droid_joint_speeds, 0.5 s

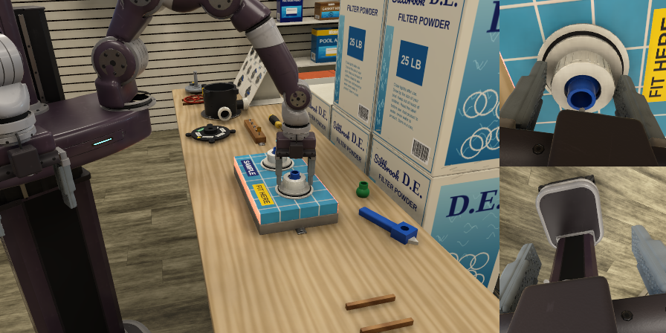R joints -13 9 10 131 0 29 13, 326 -126 1081, 0 0 -100, 0 -100 0, 94. L joints 44 29 53 69 0 29 -92, 352 466 913, 0 0 -100, -75 -66 0, 70. Torso joints 807. Base. Camera 926 -247 1399, -65 62 -44, 70 71 -3

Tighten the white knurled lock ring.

[0.00, 0.00, 0.00, 0.00, 0.00, 0.00, 0.00, 0.00, 0.00, 0.02, -0.03, 0.01, 0.01, 0.01, 1.42, 0.26, 0.000, 0.000, 0.000, 0.000]
